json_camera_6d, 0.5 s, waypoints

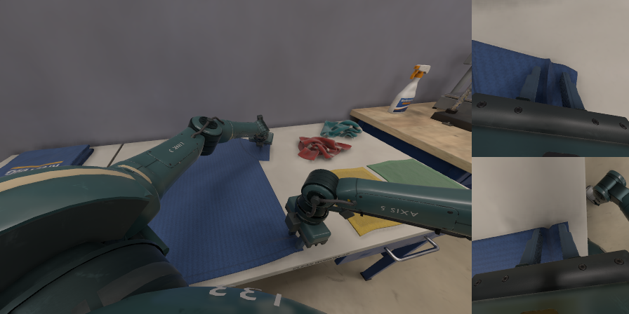R 170 230 445, -1 80 60, 21 59 -78, 27. L 139 -78 846, 19 17 97, 96 17 -22, 33. Base. Head 37 37. Camera 1286, 0 -80 -60
{"right": {"position": [0.170, 0.230, 0.445], "rotation": [0.977, -0.118, 0.177, 0.213, 0.588, -0.780], "gripper": 0.027}, "left": {"position": [0.139, -0.078, 0.846], "rotation": [0.204, -0.971, 0.128, 0.960, 0.172, -0.221], "gripper": 0.033}, "base": [0.000, 0.000, 0.000], "head": [0.649, 0.649]}

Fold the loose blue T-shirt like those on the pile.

{"right": {"position": [0.169, 0.230, 0.451], "rotation": [0.977, -0.118, 0.178, 0.213, 0.589, -0.779], "gripper": 0.014}, "left": {"position": [0.133, -0.075, 0.852], "rotation": [0.204, -0.970, 0.131, 0.960, 0.172, -0.220], "gripper": 0.018}, "base": [0.000, 0.000, 0.000], "head": [0.648, 0.649]}
